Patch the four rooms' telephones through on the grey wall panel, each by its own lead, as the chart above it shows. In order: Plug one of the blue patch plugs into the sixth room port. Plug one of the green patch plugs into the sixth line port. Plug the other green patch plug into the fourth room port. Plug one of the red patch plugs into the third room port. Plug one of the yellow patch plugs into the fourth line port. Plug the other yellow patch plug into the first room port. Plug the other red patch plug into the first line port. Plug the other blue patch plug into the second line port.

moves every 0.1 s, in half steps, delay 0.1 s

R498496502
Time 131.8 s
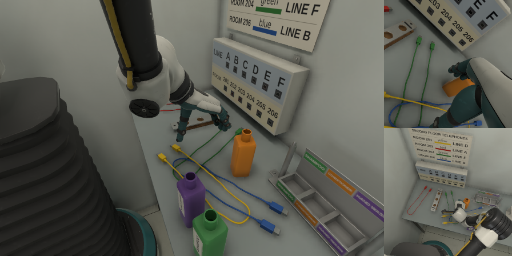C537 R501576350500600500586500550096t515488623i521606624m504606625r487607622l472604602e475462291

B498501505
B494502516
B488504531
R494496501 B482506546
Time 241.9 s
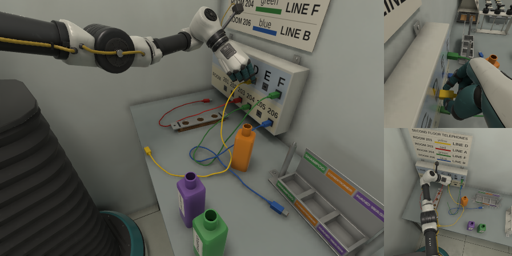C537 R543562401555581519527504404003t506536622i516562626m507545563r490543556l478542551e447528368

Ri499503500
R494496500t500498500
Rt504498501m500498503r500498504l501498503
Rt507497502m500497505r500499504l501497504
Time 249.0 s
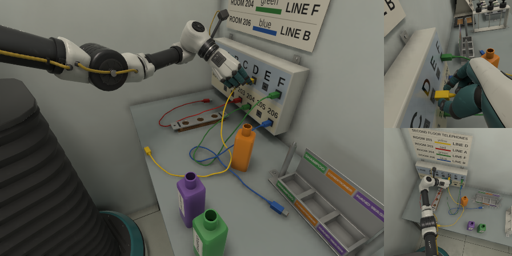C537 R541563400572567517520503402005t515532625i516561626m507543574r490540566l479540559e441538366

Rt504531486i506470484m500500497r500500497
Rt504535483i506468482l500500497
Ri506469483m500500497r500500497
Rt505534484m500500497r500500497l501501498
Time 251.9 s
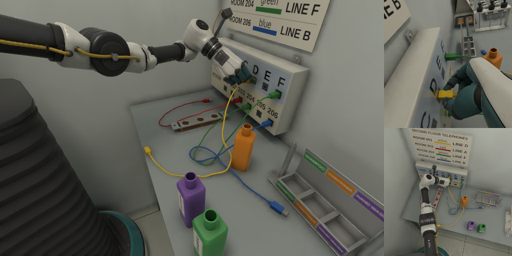C537 R544563402572567517520503402001t510537622i516560625m507545562r490543556l478542551e445530368

R494500494500498498500
R494500494
hold
hold
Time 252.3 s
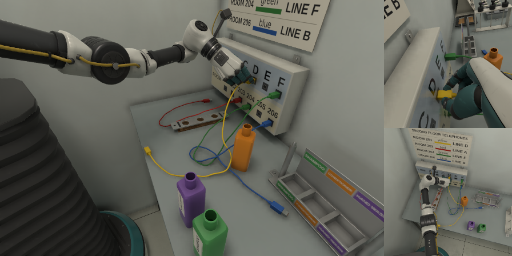C537 R543563402572567518521503402001t511536623i516559625m507545562r490543556l478542551e443535367

R496496498500500500500
hold
R496496498
Rt507531485
R496496498
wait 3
Rt506529487i506468484
Rt503515495i503484494
Rt500499500i500501500
Rt500498500i499502500
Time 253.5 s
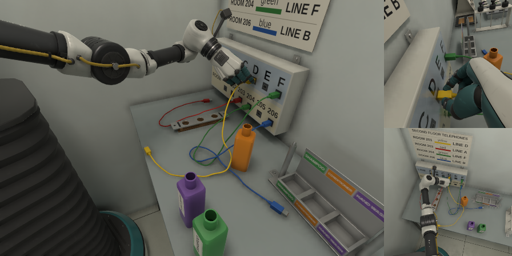C537 R543563402572567518521504402002t510535623i517560626m507545562r490543556l478542551e443535367

Rt500496500i499504500
Rt502491500i499508499m500499503r500499502l500499502
R496496500t504490501i500508500m500499504r500499504l501497503
Rt504493501i500505500m499499508r500497505l501498505
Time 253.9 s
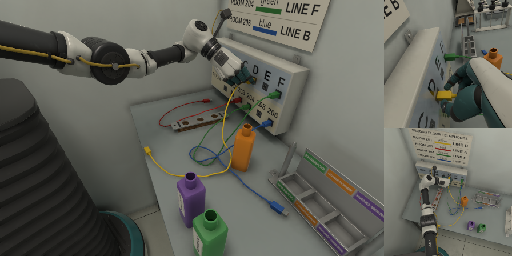C537 R543563401572567517521503402011t511529623i515566625m507544564r490542557l478541552e443535367

Ri500501500m499499507r500499506l500499503
R490488497t501500501m500500506r500500504l500500502
R479478491500502500500m500500504r500501503l500500502
R465466484t501501500r500500502
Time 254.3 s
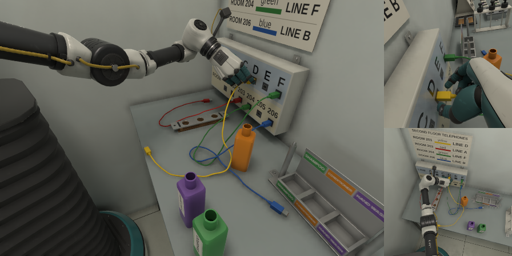C537 R542561401572567517520503402017t514524624i516569625m506543572r490541563l478539556e442537366

R455452481r500500502l500500502
R455452481l500500502
R465462486m500501501r500500501
R480478493
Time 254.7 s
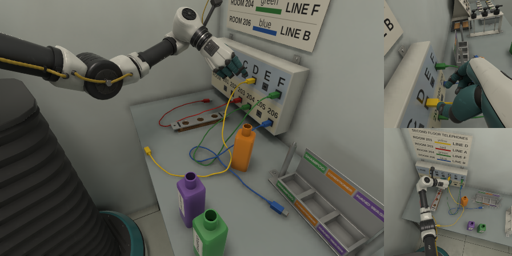C537 R533553397572567517520504402016t515525624i516569625m506543574r490541565l478539559e436544365

R492490497l501500501
hold
hold
R496496500
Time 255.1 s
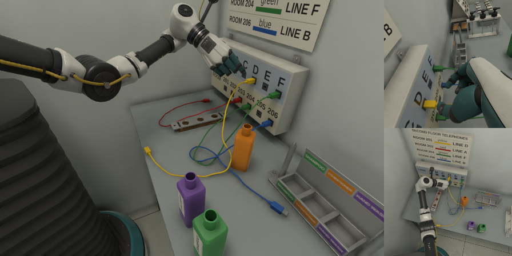C537 R533552397572567517520503402016t515525624i516569625m506544574r490540566l479539560e436545364

B500500502
B496498512
B491494530
B487490545
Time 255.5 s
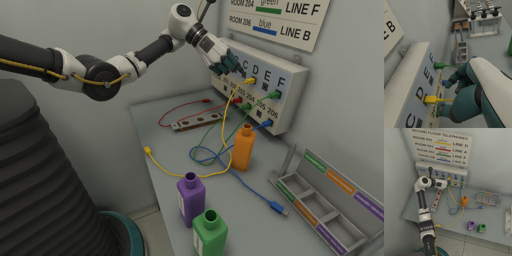C537 R530552403571567520524503403016t515525624i516569625m506544574r490540566l479539560e434545366

B485489553
B485490551
B488492540
B493495523
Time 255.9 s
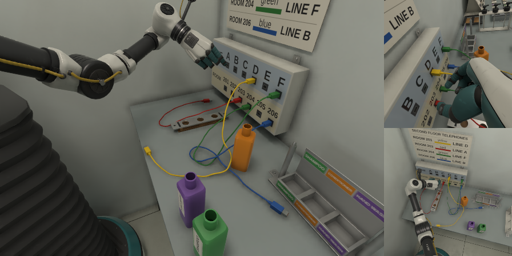C537 R518552418568567530538504407016t515525624i516569625m506544574r490540566l479539560e429545369

hold
hold
hold
hold
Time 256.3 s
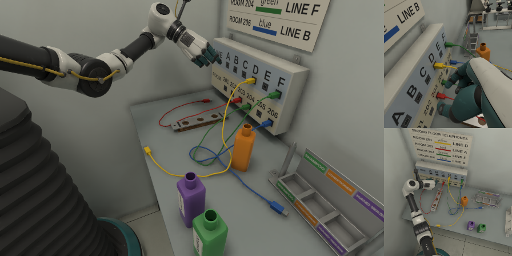C537 R517552420567567531539503408016t515525624i516569625m506544574r490540566l479539560e428545369

hold
hold
hold
hold
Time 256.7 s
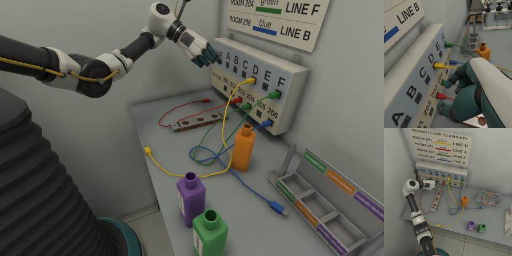C537 R517552420567567531539503408016t515525624i516569625m506544574r490540566l479539560e428545369

hold
hold
R487500488503502506500
R475508472506502513500
R462516456511502522500
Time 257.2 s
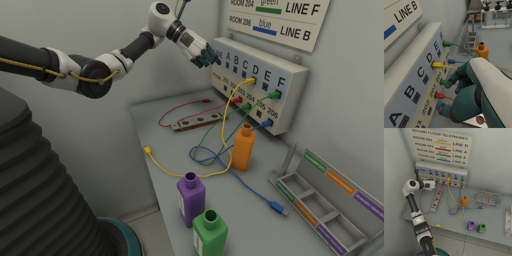C537 R515553418566569531538506408016t515525624i516569625m506544574r490540566l479539560e428545369

R453522445512498530500
R454522441508490531500
R457522442504480531500
R464518453498474526500
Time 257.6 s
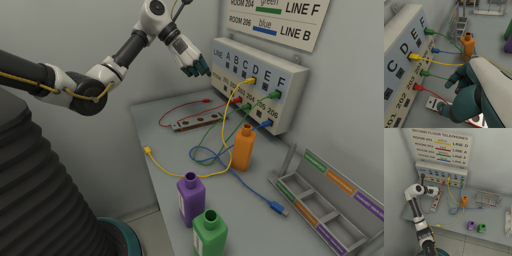C537 R506558407549578539540520410016t515525624i516569625m506544574r490540566l479539560e425554362

R473514462495468520500
R478512471492464515500
R483508476490464511500
R485506480491464509500
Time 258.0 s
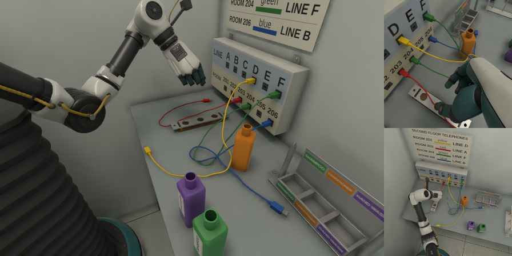C537 R500562399525585545559523423016t515525624i516569625m506544574r490540566l479539560e425562352

R486506482491464507500
R488506484489462505500
R490502486489462505500
R489502488489464505500
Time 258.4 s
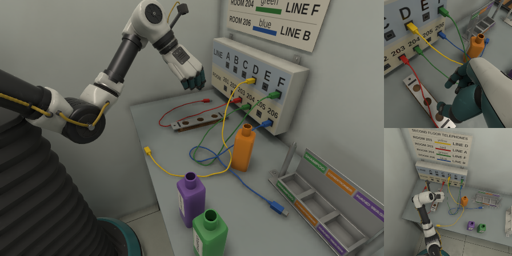C537 R498564396511589544575521438016t515525624i516569625m506544574r490540566l479539560e426564348

R489502488488464502500
R489502490488462500500
R491502491490462501500
R491500491490464501500
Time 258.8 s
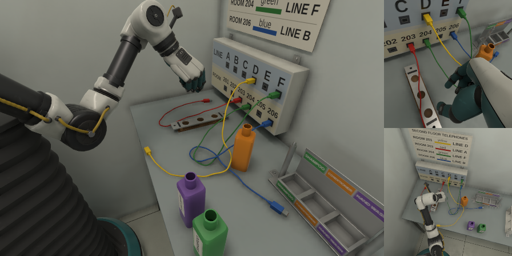C537 R495566394499593538589518459016t515525624i516569625m506544574r490540566l479539560e428566343

R491500493490462501500
R491500493488462500500
R489500492488464500500
R489500492490462499500
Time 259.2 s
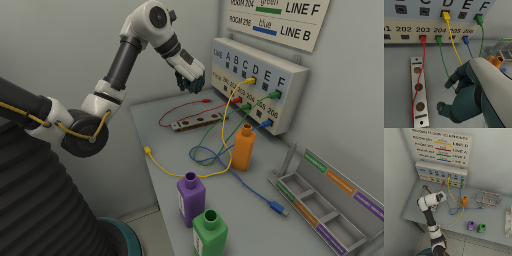C537 R494566392489595528597516483016t515525624i516569625m506544574r490540566l479539560e430567339

R491500495490462499500
R491500495490462499500
R491500493490462499500
R489500492490464497500
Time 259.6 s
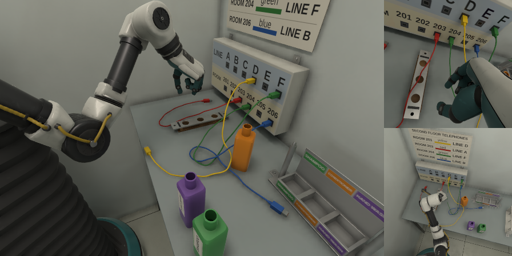C537 R492567390484597517598515509016t515525624i516569625m506544574r490540566l479539560e433567335

R489498494490462497500
R488498496490462497500
R491498495490462497500
R491500495490462497500
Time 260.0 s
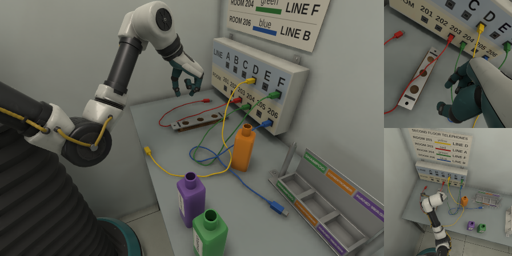C537 R490568389483598505593514535016t515525624i516569625m506544574r490540566l479539560e435568332

R491500495492462497500
R489500494492462497500
R489498494493462495500
R489498494493464495500
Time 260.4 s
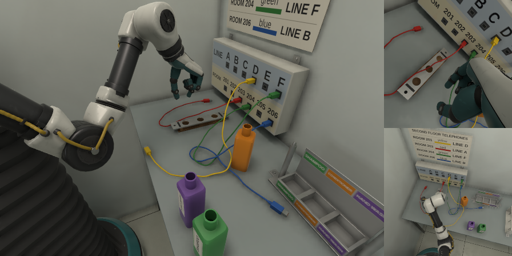C537 R489569387486599494580515558016t515525624i516569625m506544574r490540566l479539560e437568329

R489498494493462495500
R491500495493462495500
R491500495495462495500
R488498496495462495500
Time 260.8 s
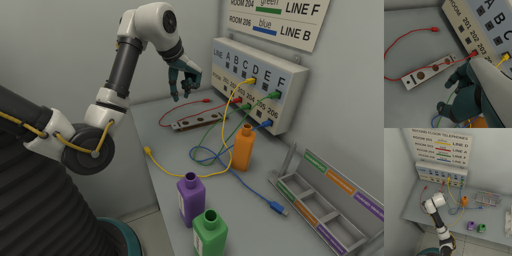C537 R487569385493599485559516579016t515525624i516569625m506544574r490540566l479539560e439567325

R488498496495462495500
R489498494495462493500
R489500494495462493500
R489500494495462493500
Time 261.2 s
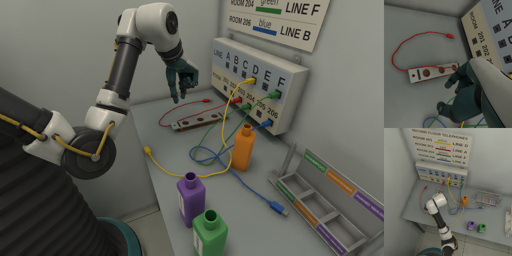C537 R486569384501598481538517591016t515525624i516569625m506544574r490540566l479539560e440567323

R491500495495462493500
R491500495497462494500
R489500494497462495500
R489500494497462495500
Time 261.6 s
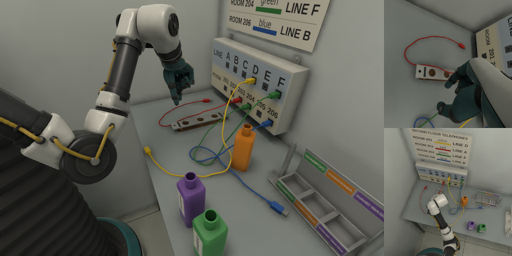C537 R485570383512597479512519597016t515525624i516569625m506544574r490540566l479539560e442567320

R489500494497462494500
R489500494497462494500
R489500492497462494500
R491500493497462494500
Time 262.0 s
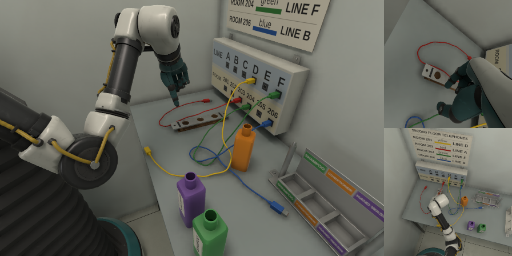C537 R483571382523596482482522596016t515525624i516569625m506544574r490540566l479539560e444566316

R491500495497464494500
R489500494497462494500
R489500492499462494500
R489500492499462494500
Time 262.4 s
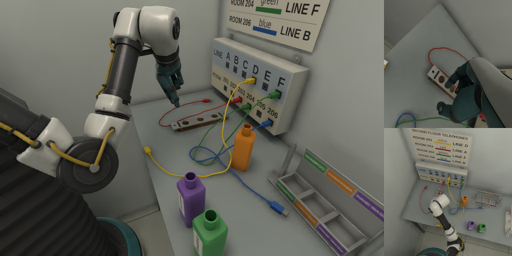C537 R482571381531594487461525588016t515525624i516569625m506544574r490540566l479539560e445566314

R491500493499462494500
R491502493499460494500
R491502493499460494500
R489502492501462494500
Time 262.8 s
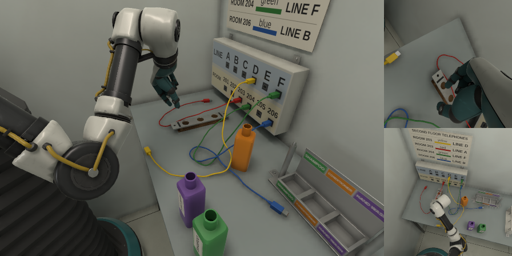C537 R481572379539592497436529572016t515525624i516569625m506544574r490540566l479539560e448564309

R489500490501462494500
R489502490501462496500
R491502491501462496500
R491502491501462496500
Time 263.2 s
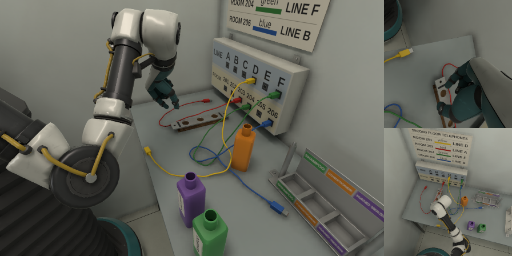C537 R479573377541591508422531554016t515525624i516569625m506544574r490540566l479539560e449563305

R491502491501462496500
R489502490501460496500
R489502488500460498500
R489502488502462498500
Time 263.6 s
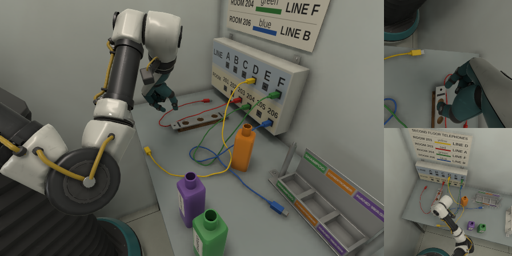C537 R478574376540589520411533530016t515525624i516569625m506544574r490540566l479539560e452561301

R491502489502462498500
R492504487502462500500
R490504486502462500500
R490504486504462503500
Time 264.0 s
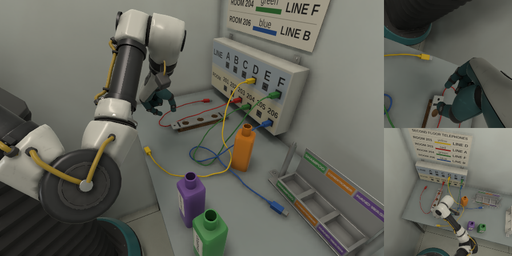C537 R476575373532589533406534502016t515525624i516569625m506544574r490540566l479539560e455557296

R490504486505460505500
R490504485505460505500
R488506482507462507500
R486506482507464509500
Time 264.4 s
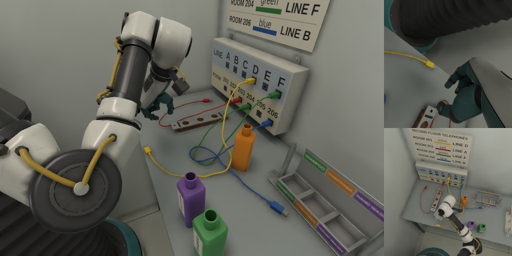C537 R474576370520588543407531479016t515525624i516569625m506544574r490540566l479539560e457554292

R487506480509466511500
R487508478510466515500
R485510476511468520500
R485512476515474524500
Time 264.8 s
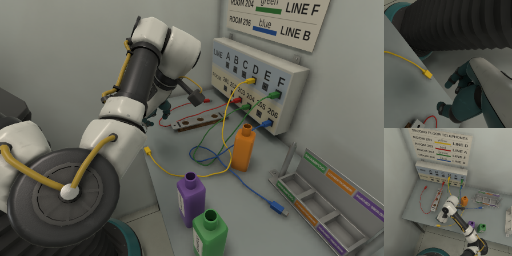C537 R470579366499586552413525458016t515525624i516569625m506544574r490540566l479539560e460548285

R485514476515480526500
R490506485508490517500
R495500495503496506500
hold
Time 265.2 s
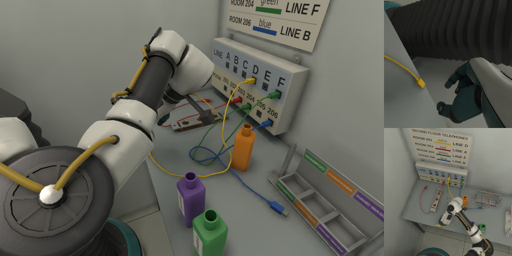C537 R468581362481580557415516449016t515525624i516569625m506544574r490540566l479539560e462543279

hold
R498498502
hold
hold
R500500502
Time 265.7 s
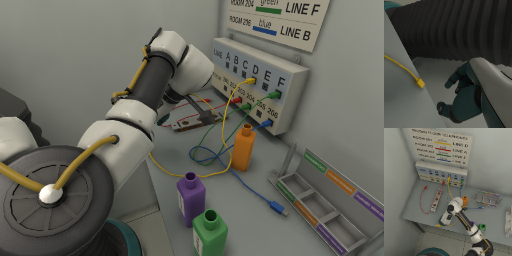C537 R467581362480580557416516449016t515525624i516569625m506544574r490540566l479539560e462543279

hold
hold
hold
R491506491504500515500
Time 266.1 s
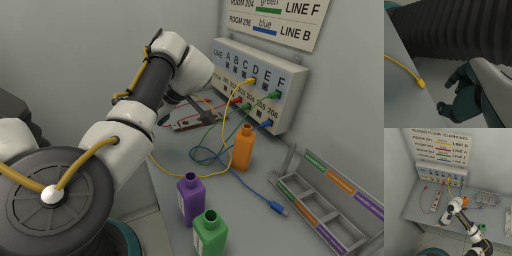C537 R468581362480580557416516449016t515525624i516569625m506544574r490540566l479539560e462543280

R482520481508500529500
R480540481510504532500
R479554489507508525500
R482554500504506515500
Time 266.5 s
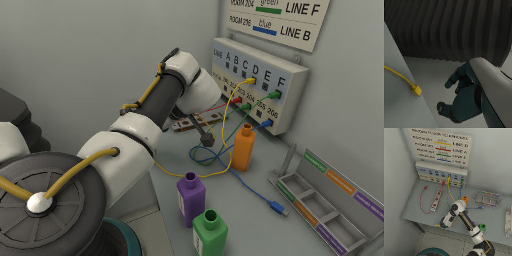C537 R464587359468572562413503451016t515525624i516569625m506544574r490540566l479539560e461543277

R489542507
R495522507
hold
R498498500500502500500
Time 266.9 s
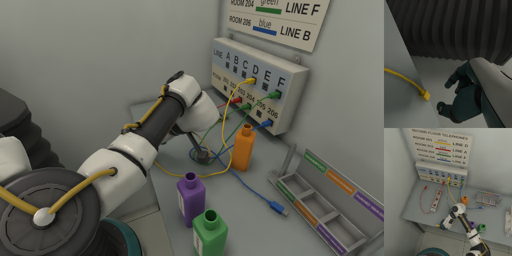C537 R462595360466570563412500453016t515525624i516569625m506544574r490540566l479539560e457550279

hold
hold
hold
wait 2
R500496502
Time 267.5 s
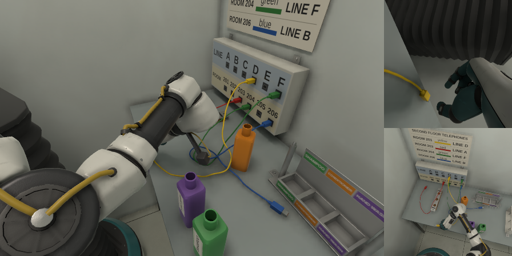C537 R462595360466569564411500453016t515525624i516569625m506544574r490540566l479539560e457549278

hold
hold
hold
R492514511
R487532518
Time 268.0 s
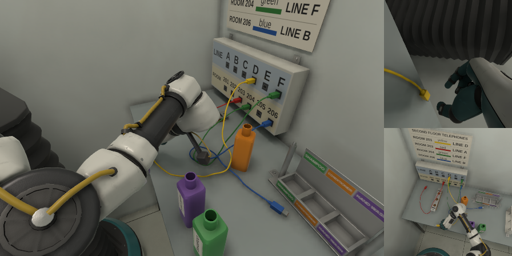C537 R463595360466569564411500453016t515525624i516569625m506544574r490540566l479539560e457549278

R487542522500498498500
R489542521
R492536515
R495528509
